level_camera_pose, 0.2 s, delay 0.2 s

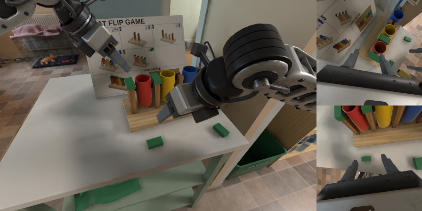R 41 250 249, -37 85 38, 86 16 48, 68. L -108 177 383, 42 83 35, 64 1 -77, 59. Base. Camera 378, 0 67 75, 100 0 0
R510562312463585538586516548068 L473544346542583535564501423059 B500500500

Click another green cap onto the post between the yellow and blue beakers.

R499578308481587546594502535068 L453546345530582548585500447059
